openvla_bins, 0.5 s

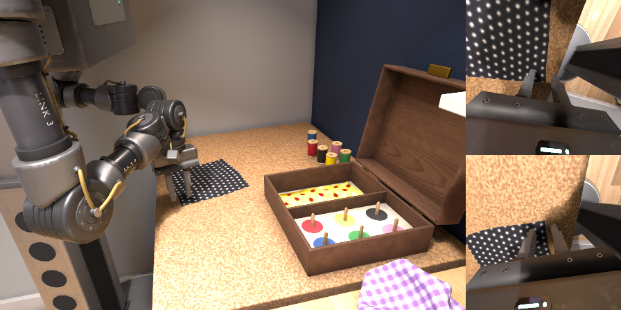R -135 100 804, 10 93 35, -90 24 -36, 31. L -202 38 939, 13 97 22, -95 19 -23, 33. Camera 461, -6 -90 -44

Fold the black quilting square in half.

132 137 135 128 128 128 71 131 136 135 128 128 128 75
